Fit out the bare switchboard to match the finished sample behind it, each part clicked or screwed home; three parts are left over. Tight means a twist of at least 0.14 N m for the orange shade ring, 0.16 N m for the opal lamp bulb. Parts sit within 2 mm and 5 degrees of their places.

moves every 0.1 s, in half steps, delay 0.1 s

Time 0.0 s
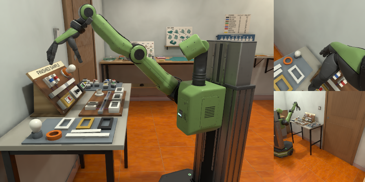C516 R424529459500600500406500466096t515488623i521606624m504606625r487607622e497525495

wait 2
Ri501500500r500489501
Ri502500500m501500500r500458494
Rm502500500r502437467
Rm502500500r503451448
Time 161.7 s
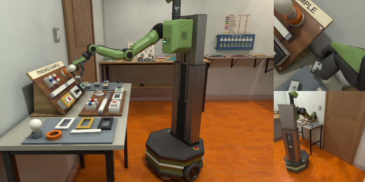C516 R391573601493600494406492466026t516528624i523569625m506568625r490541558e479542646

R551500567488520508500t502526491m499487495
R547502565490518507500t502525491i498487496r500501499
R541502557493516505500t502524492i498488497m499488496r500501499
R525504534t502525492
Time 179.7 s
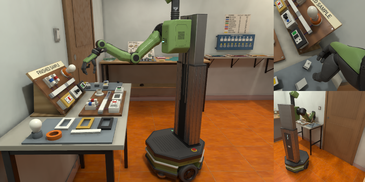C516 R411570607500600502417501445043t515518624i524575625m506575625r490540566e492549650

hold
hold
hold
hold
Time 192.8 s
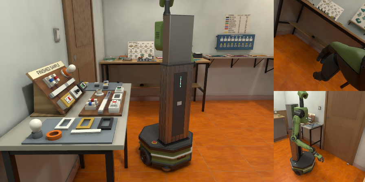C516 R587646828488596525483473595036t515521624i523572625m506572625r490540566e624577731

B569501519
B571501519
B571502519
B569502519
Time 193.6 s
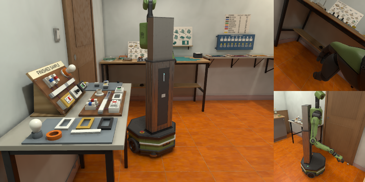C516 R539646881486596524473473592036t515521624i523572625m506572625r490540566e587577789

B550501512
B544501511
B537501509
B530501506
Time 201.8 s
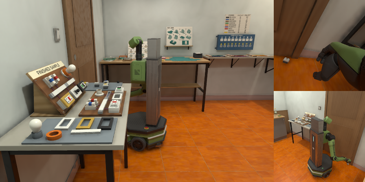C516 R425737877474596509420473553036t515521624i523572625m506572625r490540566e521668837

R500542500e498542501
R498550501e494544499
R500552500e493544497
R500546500e497542499
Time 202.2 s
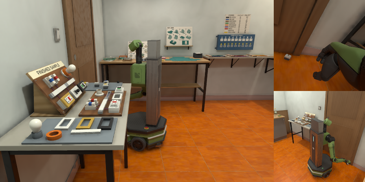C516 R425747877474596509420473553036t515521624i523572625m506572625r490540566e520676837

R500540500e500542500
R500540500e500542500
R500542500e500542500
R500542500e500542500
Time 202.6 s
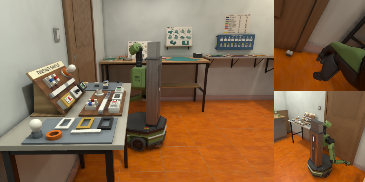C516 R425757877474596509420473553036t515521624i523572625m506572625r490540566e520685837

R500540500e500542500
R500542500e500542500
R500542500e500542500
R500542500e500542500
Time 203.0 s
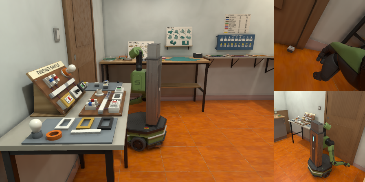C516 R425766877474596509420473553036t515521624i523572625m506572625r490540566e520694837

R500542500e500542500
R500542500e500542500
R500538500e501540502
R500532500e504540502
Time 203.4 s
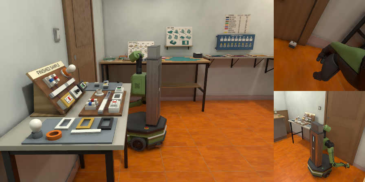C516 R425775877474596509420473553036t515521624i523572625m506572625r490540566e520704837

R500520500e507530503
R500508500
hold
hold
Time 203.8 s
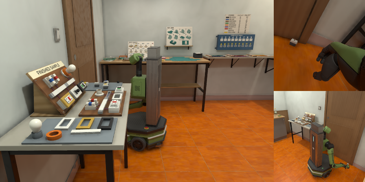C516 R425779877474596509420473553036t515521624i523572625m506572625r490540566e521710837

hold
hold
B501500501
B510500504
B525500509
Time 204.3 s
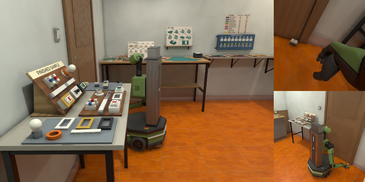C516 R424779877474596509420473553036t515521624i523572625m506572625r490540566e521710837

B537500513
B539501515
B531500512
B516500505
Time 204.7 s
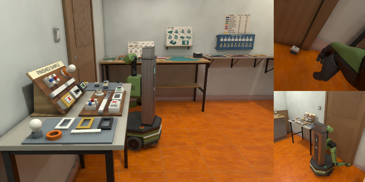C516 R405779877473596508418473550036t515521624i523572625m506572625r490540566e505710841

hold
hold
hold
hold
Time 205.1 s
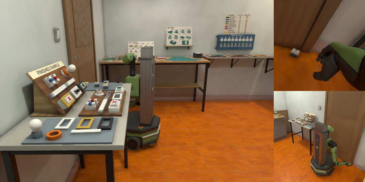C516 R403779877473596508417473550036t515521624i523572625m506572625r490540566e500710842

R475504488501498502500t500502500i500499500
R449508475503494501500t501508499i500496499m500497499r500500498
R436510466504492502500t500503500i500498500m500499500r500500499
R436510466506492501500t500507499i500496499m500496499r500500498
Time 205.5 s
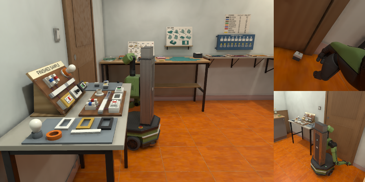C516 R396780873473596508416472547030t515526624i523570625m506571624r490540565e495711839

R435510465504490499500t499497501i500501501m500500501r500500501
R435510465504490499500t500496501
R440510466505490497500
R450508469505492497500i500501500
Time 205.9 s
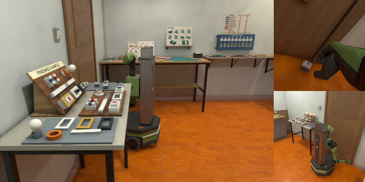C516 R382783866472596510413471540031t515524624i523570626m506570625r490540566e482713833

R470504481502494499500
R491502494
R501500497500500500500
R502500499
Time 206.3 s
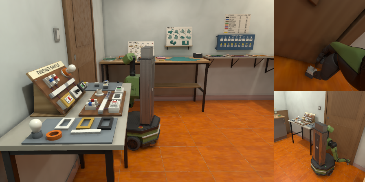C516 R376783863473596510411471536033t515523625i523571626m506570625r490540566e474712831

hold
hold
R501502502
hold
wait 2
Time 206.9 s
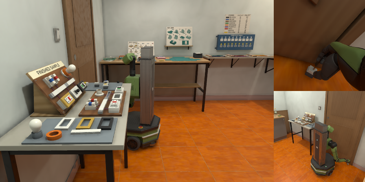C516 R377784863473596510411471536033t515523625i523571626m506570625r490540566e474712831

R498512501
R494524502
R493528500
R494528502501500502500
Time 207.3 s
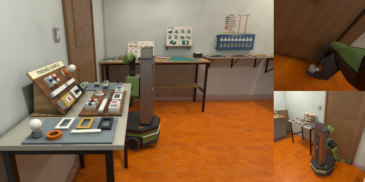C516 R376787863473596510411471536033t515523625i523571626m506570625r490540566e472712831

R495528503
R497526502500500500500
R497516499
hold
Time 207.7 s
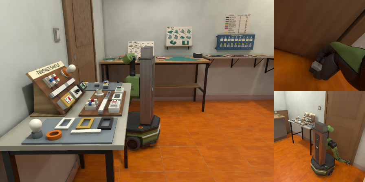C516 R375793863473596510411471536033t515523625i523571626m506570625r490540566e465710831

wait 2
Rt500506500i500494500m500495500
hold
Rt500506500i500493500m500495500
Rt500505500i500494500m500495500
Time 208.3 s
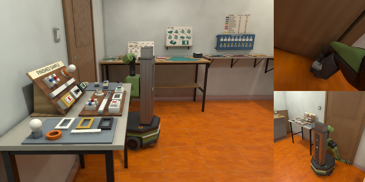C516 R375793863472596510411471536025t515527625i524566626m506567626r490540566e464710831

Rt500504499i500497499m500498499
Rt501514495i499493497m500494497r500500498
Rt502523492i498489496m499491496r500500497
Rt502525491i498488496m499490496r500500497
